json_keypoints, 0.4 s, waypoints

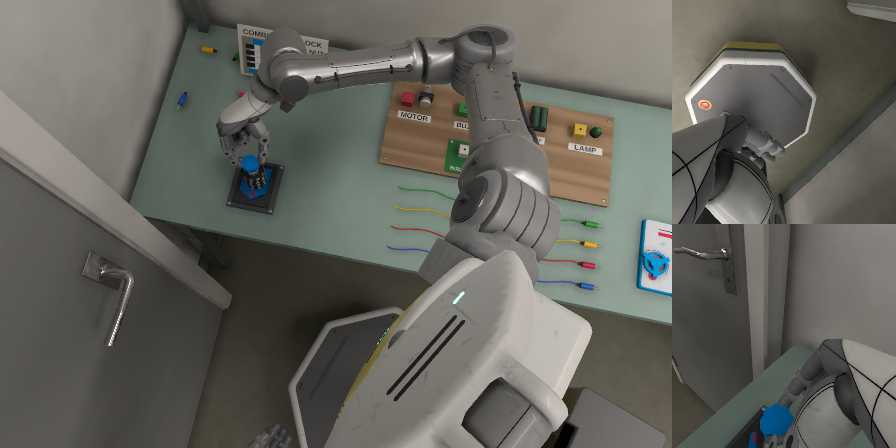R 529 -242 914, -33 36 -87, 78 63 -4, 17, tips 14 26 134, 17 68 136, 7 49 67, -11 46 60. L 216 181 728, -13 -99 2, 16 -1 99, 104, tips 9 10 133, 25 -112 135, 6 -113 135, -11 -113 131. Base. Camera 162 35 1920, 14 -25 -96, -85 -52 1
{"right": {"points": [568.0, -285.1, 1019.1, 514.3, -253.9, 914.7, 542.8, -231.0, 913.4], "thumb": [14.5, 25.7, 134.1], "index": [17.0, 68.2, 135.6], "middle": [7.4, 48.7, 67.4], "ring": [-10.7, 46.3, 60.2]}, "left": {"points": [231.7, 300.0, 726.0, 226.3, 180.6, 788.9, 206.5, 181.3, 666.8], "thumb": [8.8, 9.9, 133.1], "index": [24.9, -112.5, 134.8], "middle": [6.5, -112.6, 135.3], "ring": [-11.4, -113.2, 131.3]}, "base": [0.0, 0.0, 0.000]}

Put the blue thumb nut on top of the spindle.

{"right": {"points": [568.8, -284.7, 1016.0, 521.0, -248.8, 911.4, 537.4, -235.5, 910.6], "thumb": [16.5, 42.7, 130.1], "index": [19.4, 51.1, 130.3], "middle": [7.4, 48.7, 67.3], "ring": [-10.7, 46.3, 60.1]}, "left": {"middle": [6.5, -112.5, 135.3]}}
